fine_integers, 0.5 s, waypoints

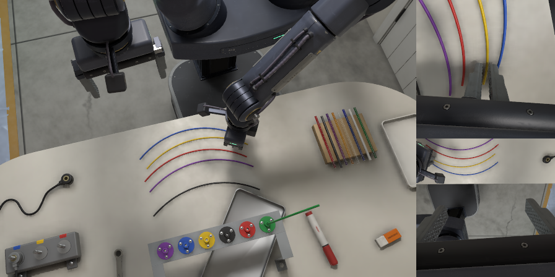R 350 -352 371, 0 0 -100, 0 -100 0, 110. L 400 -144 26, 0 0 -100, -82 57 0, 9. Camera 698 -320 941, -33 11 -94, 32 95 -1
34999,-35172,37092,-31393,16,30,11000,40029,-14411,2581,-14521,27814,-27,910

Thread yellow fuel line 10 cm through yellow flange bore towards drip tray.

34998,-35187,37086,-31402,14,15,11000,40118,-14327,1245,-14400,27881,-3,955
